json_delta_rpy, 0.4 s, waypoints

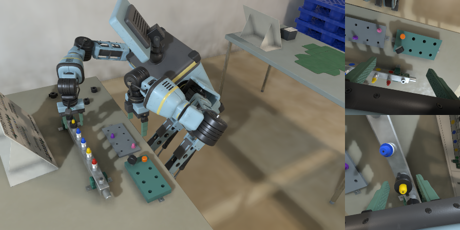R 558 -17 96, 0 0 -100, 99 -14 0, 58. L 382 291 257, 0 1 -100, 0 100 1, 110. Base. Camera 783 1100 994, -46 -65 -60, -85 52 8

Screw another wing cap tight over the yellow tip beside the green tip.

{"right": {"position": {"x": -0.4, "y": -0.1, "z": -0.4}, "rotation": {"roll": 0.5, "pitch": -0.1, "yaw": 39.5}, "grip": 0.24}, "left": {"position": {"x": 0.0, "y": -0.1, "z": 0.0}}, "base": {"forward": -0.1, "left": 0.2, "turn_left": 0.0}}
